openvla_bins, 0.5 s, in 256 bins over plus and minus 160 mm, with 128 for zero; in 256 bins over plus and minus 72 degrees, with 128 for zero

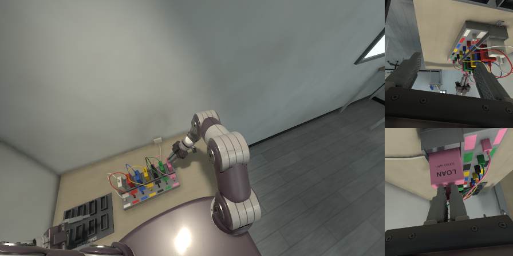R -134 193 863, -65 68 34, 40 69 -60, 11. L -434 424 584, 55 18 82, -46 -75 48, 94. Base. Camera 911, 0 -66 -75

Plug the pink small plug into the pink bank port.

129 131 131 128 128 128 0 128 128 128 128 128 128 255 128 128 128
